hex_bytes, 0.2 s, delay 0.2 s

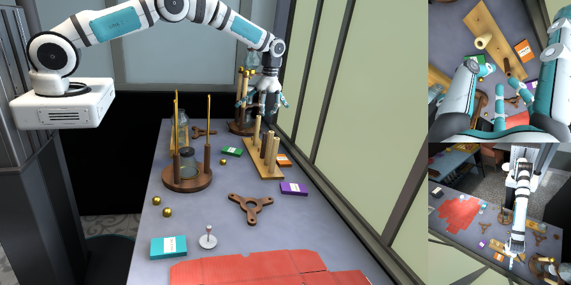R 227 322 991, 0 100 0, 13 0 -99, 35, tips 0 -26 147, 111 -36 131, 15 21 147, -15 20 147, -113 -36 129. Base. Camera 531, 2 43 90, 100 -4 0

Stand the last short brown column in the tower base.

804809802800800800C778008008008008008008008008008008008008008008007EB6FA7FF
